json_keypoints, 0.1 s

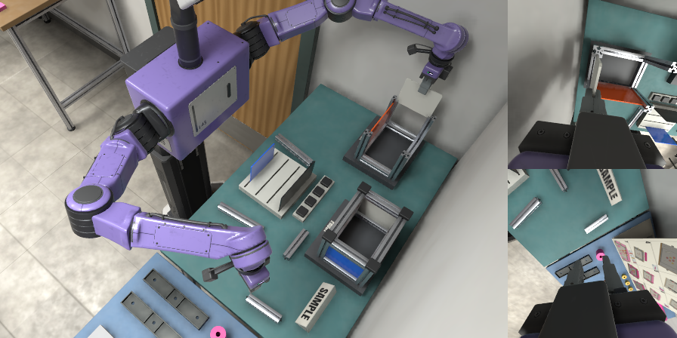R 531 -328 297, 0 0 -100, 95 -32 0, 38. L 572 538 271, 0 0 -100, 1 -100 0, 3. Base. Camera 712 -550 1239, -33 42 -84, 78 63 1
{"right": {"points": [530.1, -328.7, 417.2, 503.4, -319.2, 297.1, 557.9, -337.6, 297.3]}, "left": {"points": [572.1, 537.8, 390.6, 572.3, 526.4, 270.6, 572.0, 549.4, 270.6]}, "base": [0.0, 0.0, 0.000]}

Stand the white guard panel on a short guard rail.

{"right": {"points": [529.9, -328.9, 417.2, 503.2, -319.3, 297.1, 557.8, -337.7, 297.3]}, "left": {"points": [572.1, 537.8, 385.5, 572.4, 527.8, 265.5, 572.1, 547.9, 265.5]}}
